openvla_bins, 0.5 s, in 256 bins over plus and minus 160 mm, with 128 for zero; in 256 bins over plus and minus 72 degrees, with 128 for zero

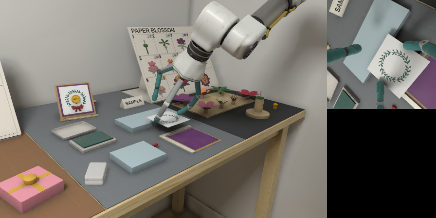R 2 1 810, -40 67 63, 57 72 -40, 87, tips 0 -47 199, 46 23 200, -45 23 200. Base. Camera 329, 4 -94 -33

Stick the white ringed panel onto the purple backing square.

147 137 114 128 129 128 105 128 128 128 128 128 128 128 128 128 128 128 128
